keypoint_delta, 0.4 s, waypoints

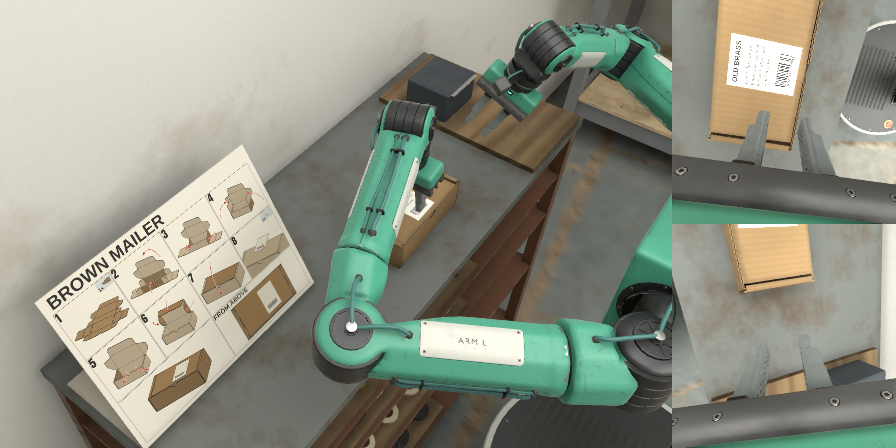R 285 901 1100, -43 90 9, -75 -41 52, 30. L 141 940 927, 11 98 16, 82 0 -58, 30. Base. Camera 1891, 0 74 68, 100 0 0

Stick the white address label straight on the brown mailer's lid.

R499500500 L448465418520490529520490529 B500500500
